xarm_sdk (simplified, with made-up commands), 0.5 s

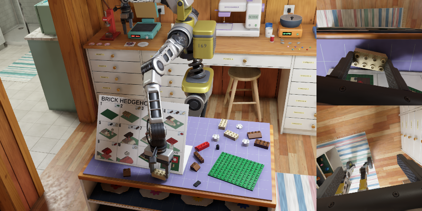R 488 -285 265, 0 0 -100, 0 -100 0, 110. L 20 772 37, 2 7 -100, 97 -23 0, 63. Base. Camera -294 1714 1019, 25 -80 -55, -97 -25 -8
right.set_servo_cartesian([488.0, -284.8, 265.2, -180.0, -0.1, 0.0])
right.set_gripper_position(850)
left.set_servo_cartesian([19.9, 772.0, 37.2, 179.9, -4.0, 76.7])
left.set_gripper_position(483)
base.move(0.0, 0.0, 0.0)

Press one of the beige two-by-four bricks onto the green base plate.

right.set_servo_cartesian([488.1, -285.1, 265.0, -180.0, 0.0, 0.0])
left.set_servo_cartesian([20.7, 768.6, 107.3, 180.1, -3.8, 98.0])
left.set_gripper_position(406)
